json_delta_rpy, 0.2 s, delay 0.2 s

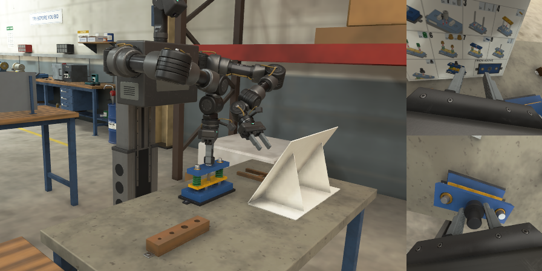R 429 -114 147, 0 0 -100, 46 -89 0, 42. L 542 107 177, 77 -26 -58, -32 -95 0, 42. Camera 1187 -1156 506, -59 78 -21, 79 61 4

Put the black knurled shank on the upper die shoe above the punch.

{"right": {"position": {"x": 0.0, "y": 0.1, "z": -0.1}, "rotation": {"roll": -0.4, "pitch": -0.2, "yaw": -21.8}, "grip": 0.27}}
